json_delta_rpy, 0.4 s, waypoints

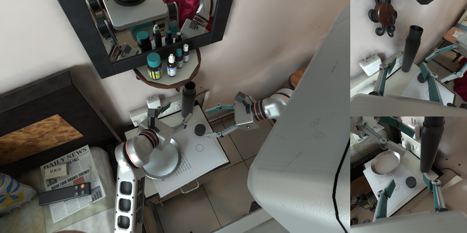R 574 -55 101, 35 66 -67, 89 -46 0, 90. L 647 51 146, 50 -73 -47, -82 -57 0, 80. Camera 334 188 816, 40 -16 -90, -38 -92 0

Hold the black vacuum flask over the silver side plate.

{"right": {"position": {"x": 0.1, "y": -0.1, "z": 0.1}}, "left": {"position": {"x": 19.5, "y": -29.5, "z": -8.7}, "rotation": {"roll": -1.1, "pitch": -0.6, "yaw": 0.0}, "grip": 0.52}}
